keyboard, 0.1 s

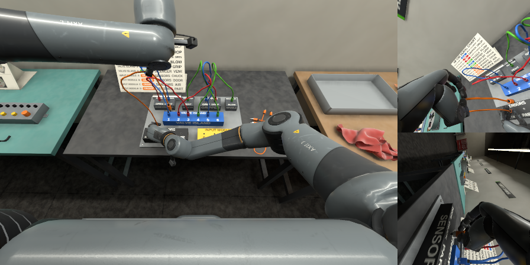R -191 624 412, -5 67 74, -96 -24 15, 4, tips 17 37 123, 24 56 124, 6 59 125, -13 52 121. L -161 310 426, -32 94 -10, 33 1 -94, 0, tips 18 -38 108, 24 -52 109, 6 -45 63, -14 -43 56. Base. Head 0 57. Camera 714, 0 84 54, 100 0 0

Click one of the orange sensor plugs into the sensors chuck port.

R> f1 s1 x4 thumb -2 1 -1 index 0 -2 0 ring 0 -2 0
